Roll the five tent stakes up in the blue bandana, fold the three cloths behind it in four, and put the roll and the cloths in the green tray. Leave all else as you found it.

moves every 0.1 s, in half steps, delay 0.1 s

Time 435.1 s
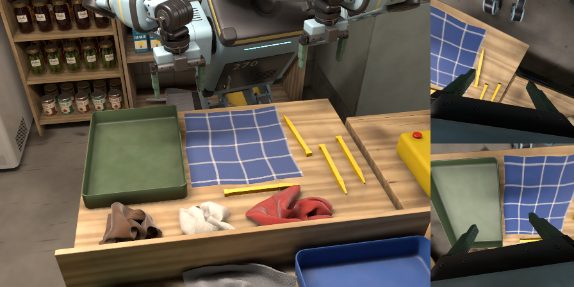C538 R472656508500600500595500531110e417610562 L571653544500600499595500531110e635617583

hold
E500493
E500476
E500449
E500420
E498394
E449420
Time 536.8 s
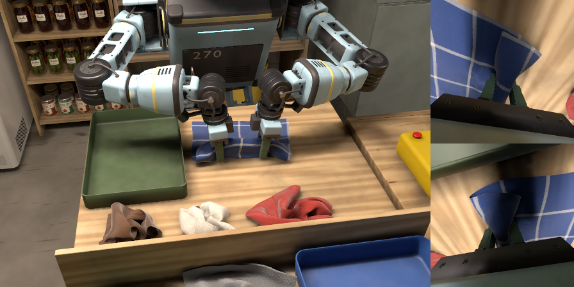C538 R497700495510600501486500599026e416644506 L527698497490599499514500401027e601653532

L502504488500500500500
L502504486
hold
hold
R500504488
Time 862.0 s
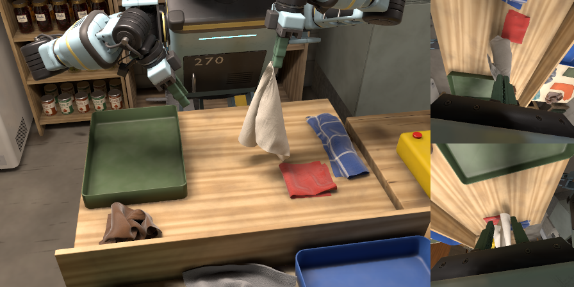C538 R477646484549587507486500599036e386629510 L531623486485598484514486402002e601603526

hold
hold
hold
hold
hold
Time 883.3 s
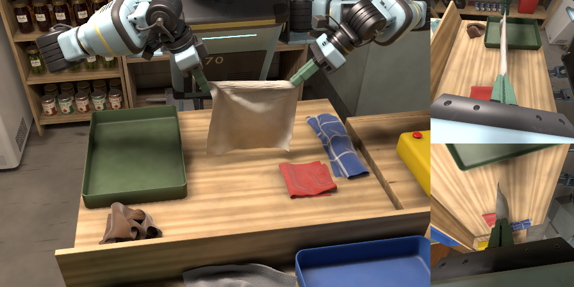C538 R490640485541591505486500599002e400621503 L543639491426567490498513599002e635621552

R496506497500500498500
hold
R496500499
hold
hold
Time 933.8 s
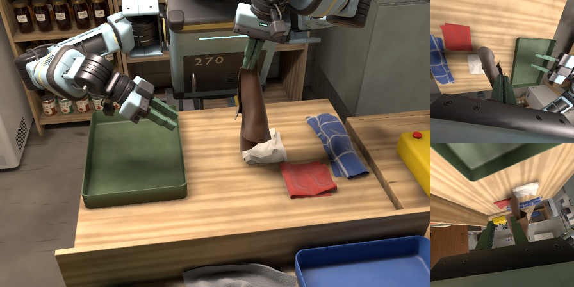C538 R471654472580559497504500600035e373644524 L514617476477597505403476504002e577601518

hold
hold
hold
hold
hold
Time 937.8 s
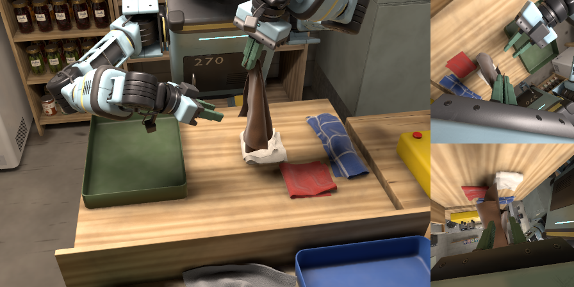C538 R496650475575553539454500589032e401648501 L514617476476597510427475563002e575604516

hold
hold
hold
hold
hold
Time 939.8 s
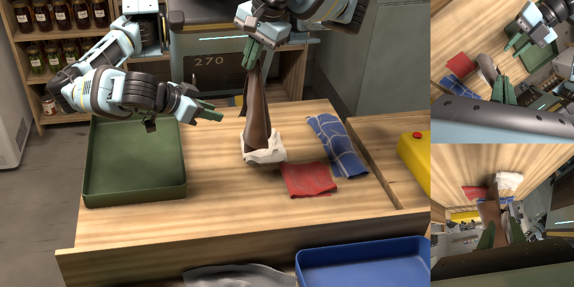C538 R496650475575553539454500589032e401648501 L514617476476597510427475563002e575604516

R534508515503484496500
R542512518503480496494
R538512519503482496500
R534514519
R530516516
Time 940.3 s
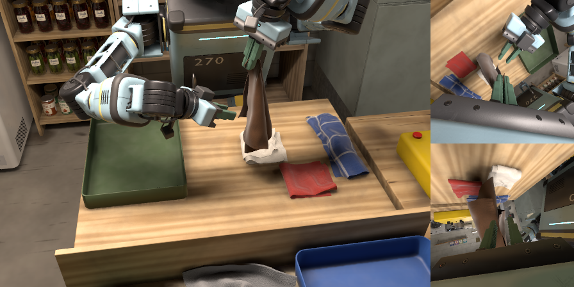C538 R506653479570550550442500581024e411651497 L514617476476597510427475563002e575604516

R526516518500500500500e506504499
R524516517
R524516517
R522518515
R515510510
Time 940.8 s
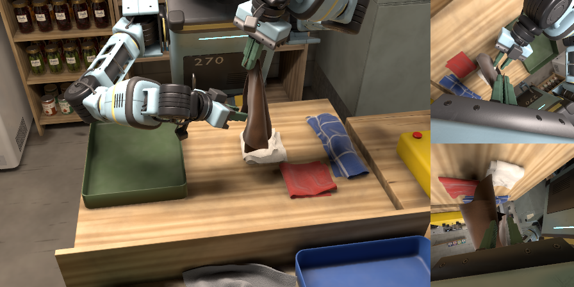C538 R512657484570550551442500581024e413652497 L514617476476597510427475563002e575604516

hold
hold
hold
hold
hold
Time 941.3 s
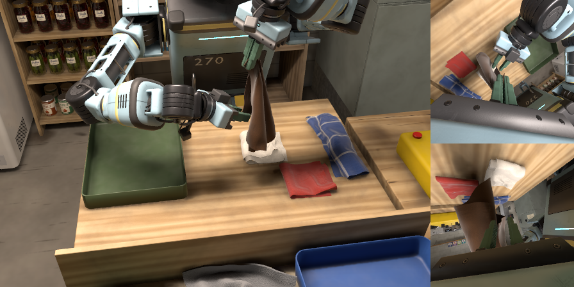C538 R513657484570550551442500581024e414653497 L514617476476597510427475563002e575604516

hold
hold
hold
hold
hold
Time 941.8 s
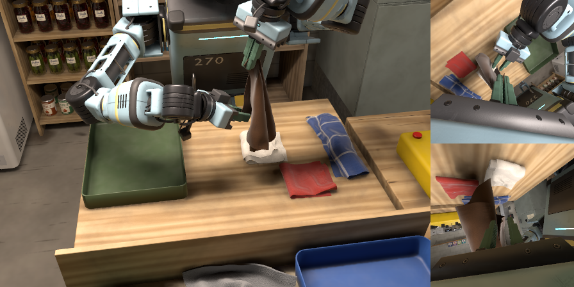C538 R513657484570550551442500581024e414653497 L514617476476597510427475563002e575604516

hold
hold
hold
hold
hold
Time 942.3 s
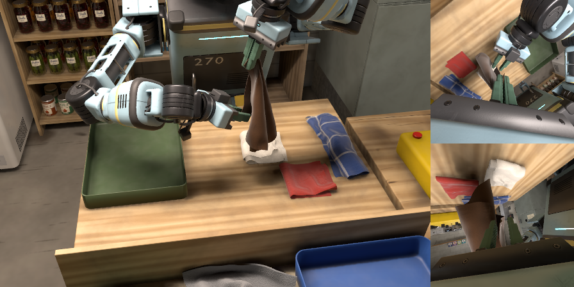C538 R513657484570550550442500581024e414653497 L514617476476597510427475563002e575604516

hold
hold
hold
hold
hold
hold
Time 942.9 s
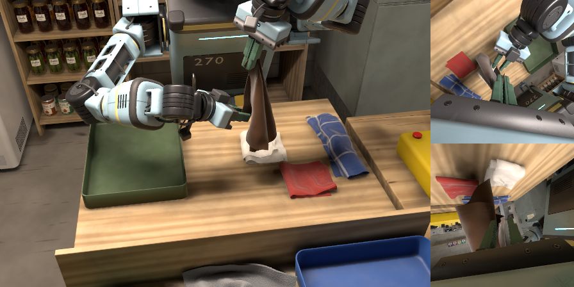C538 R513657484570550550442500581024e414653497 L514617476476597510427475563002e575604516

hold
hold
R500498500500500500496
R502494500500500500492
R504492503
R504494503
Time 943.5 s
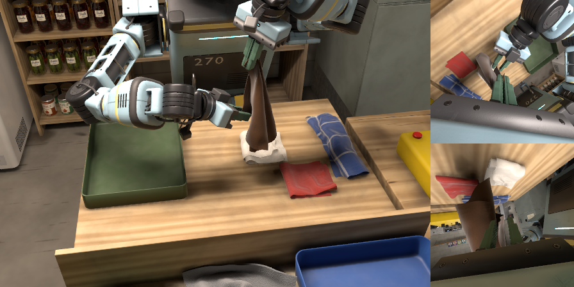C538 R513657484570550550442500581024e414653497 L514617476476597510427475563002e575604516

R504496503
R504498503
R502500502500500500494
hold
R500500500500500500497
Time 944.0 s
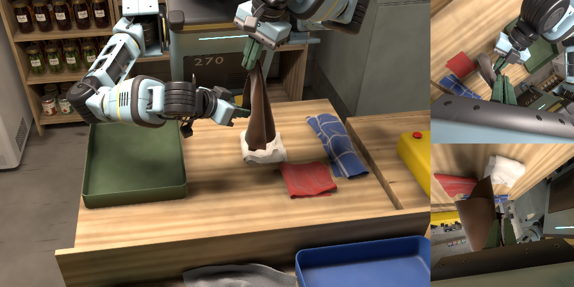C538 R514656485570550550442500581009e414652497 L514617476476597510427475563002e575604516

hold
R500500500500500500497
hold
hold
R500500500500500500504
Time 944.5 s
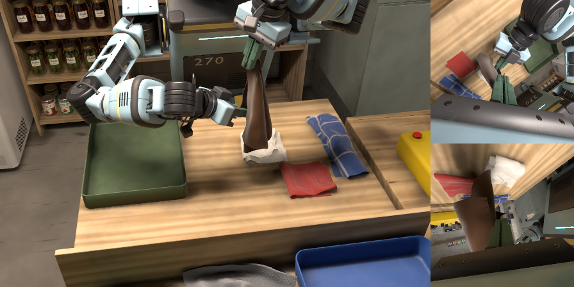C538 R514656485570550550442500581002e414652497 L514617476476597510427475563002e575604516

hold
hold
hold
hold
hold
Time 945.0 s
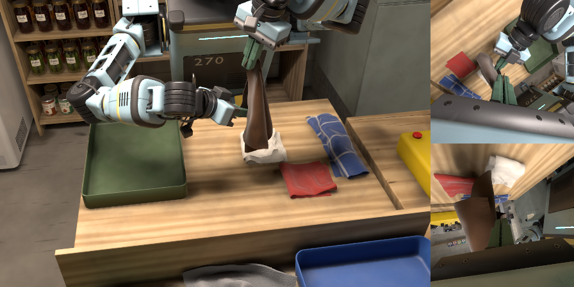C538 R514656485570550550442500581002e414652497 L514617476476597510427475563002e575604516

hold
hold
hold
hold
hold
hold
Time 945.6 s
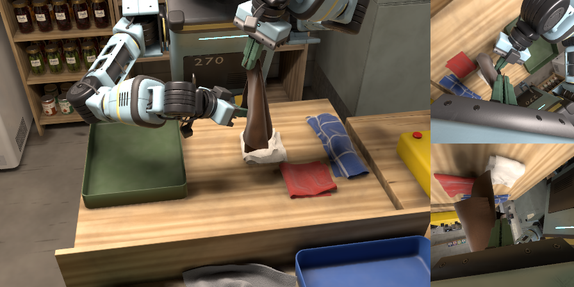C538 R514656485570550550442500581002e414652497 L514617476476597510427475563002e575604516

R494498499497504504500 L506502503502486498500
R486494498495508507500 L511504506506472497500
R484492500495508509500 L513504506506466497500
R484492500495508509500 L513504506506466497500e523496507
R484492498495510509500 L511504506506466497500e523492509
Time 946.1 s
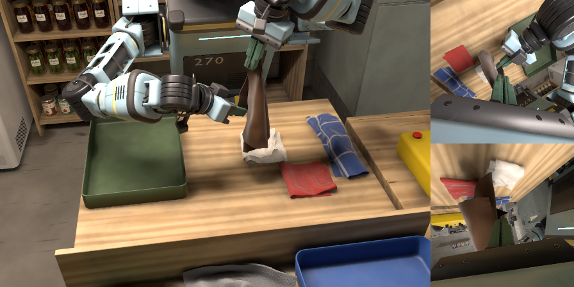C538 R511655485570555545446499584002e411649497 L516618477476597508415475546002e579604517

R482490498495510509500 L513504506506464497500e525488511
R484490498495508509500 L511504506506466497500e522484513
R484492498494510511500 L514504504506466497500e522486513
R484492498494510511500 L513504506506466497500
R484492500495510509500 L513504506506466497500
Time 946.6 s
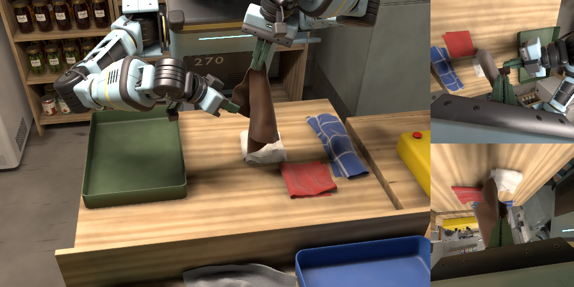C538 R507652484568564536454499589002e406644499 L519619478476597506404475515002e585600520

R484492498495508509500 L513506506506466497500
R484490498495508509500 L513506506506466497500
R486488500494508511500 L515506508506466497500
R486486500494508511500 L515506508506466497500e522494513
R488486502494508513500 L515508508506464499500e524494513
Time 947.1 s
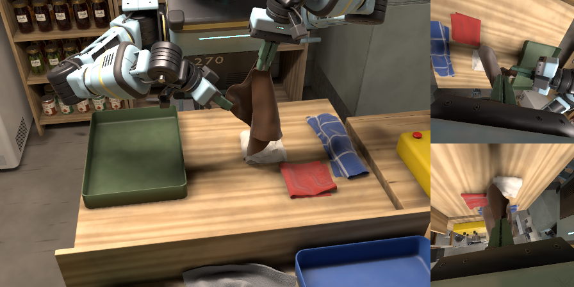C538 R503650484565571528460500592002e404640499 L522621480477597505404478486002e589600521

R488486502496508514500 L515510510506464499500e524494513
R490484501496506514500 L517510510506466497500
R490484501496506514500e502468500 L517508510506466497500
R488484500494508513500e500468502 L517508510506466497500
R488484502494508513500e497470504 L517510510506466497500
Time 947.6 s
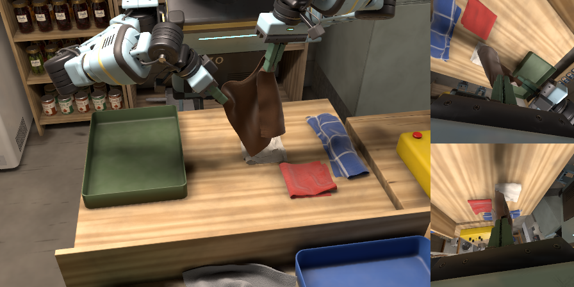C538 R500645485556580520467499595002e403631500 L527623483477597502415482451002e597599526

R488484502496506512500 L515510510506466497500
R488486502496506514500 L515508510506466497500
R490486501494508513500 L515510510506466497500e517508506
R490484501494508513500 L515508510506466499500
R490486503496506514500 L515508508506466499500
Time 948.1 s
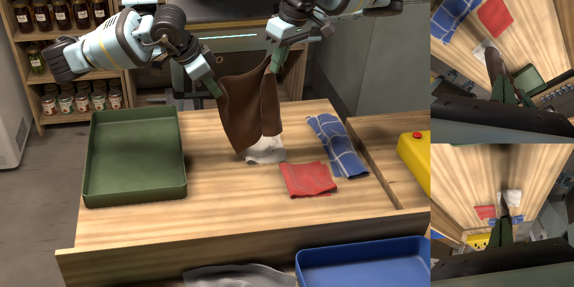C538 R496641485547587512474500597002e404624500 L531626485479598501435487425002e602599528

R492486501498506514500 L515508510505466497500
R492488501498506514500 L513508510505464497500
R494488503496504514500 L513506510506464499500
R494488501496504514500 L513508510506466499500e514494514
R494490501498506514500 L513508508506466499500e514492516
